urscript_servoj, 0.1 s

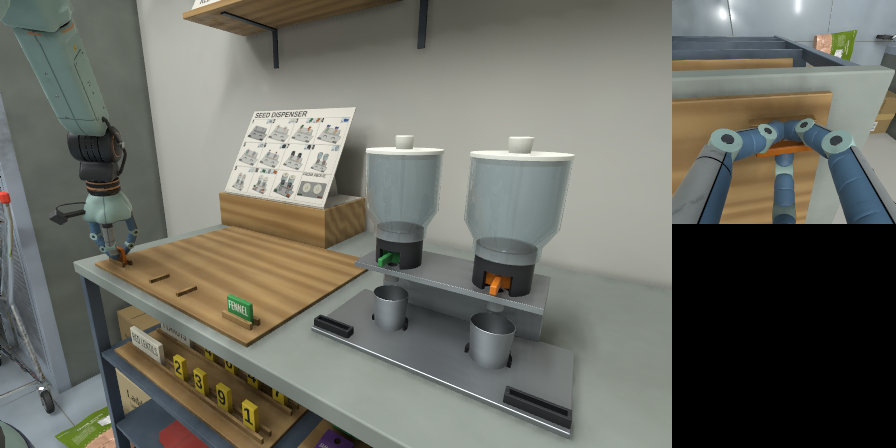R joints -46 32 104 -2 28 -12, 341 405 39, 7 18 -98, 50 85 19, 2, tips 0 -6 145, 5 3 146, -13 8 146. Torso joints 276. Base. Camera 18 -429 311, 80 54 -26, 56 -83 0
servoj([-0.8078, 0.5618, 1.8235, -0.0412, 0.4817, -0.2143])
rq_move(251)
set_thumb([0.000, -0.006, 0.145])
set_index([0.005, 0.003, 0.146])
set_middle([-0.013, 0.008, 0.146])
set_torso([0.276])
set_base([0.000, 0.000, 0.0000])

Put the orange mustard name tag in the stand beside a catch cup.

servoj([-0.8081, 0.5597, 1.8235, -0.0410, 0.4840, -0.2148])
rq_move(226)
set_thumb([0.000, 0.012, 0.133])
set_index([-0.019, -0.010, 0.126])
set_middle([0.013, -0.007, 0.128])
set_base([0.000, 0.000, 0.0001])
